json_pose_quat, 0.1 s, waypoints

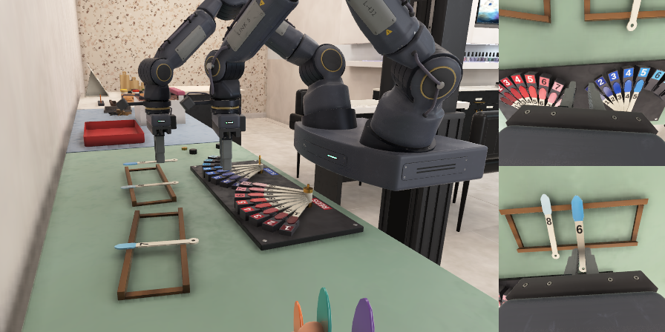R 560 -182 68, 1 0 -100, 1 -100 0, 12. L 432 -4 87, -1 0 -100, -14 -99 1, 24. Base. Camera 701 833 330, -35 -90 -27, -93 36 1
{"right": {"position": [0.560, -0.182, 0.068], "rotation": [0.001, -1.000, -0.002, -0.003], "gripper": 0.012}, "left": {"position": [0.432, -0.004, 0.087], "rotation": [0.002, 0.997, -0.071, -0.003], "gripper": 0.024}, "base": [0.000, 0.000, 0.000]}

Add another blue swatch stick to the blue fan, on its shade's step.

{"right": {"position": [0.536, -0.181, 0.083], "rotation": [0.001, -1.000, -0.015, 0.000], "gripper": 0.000}, "left": {"position": [0.454, 0.017, 0.087], "rotation": [0.000, 0.999, -0.052, 0.001]}, "base": [0.000, 0.001, 0.000]}
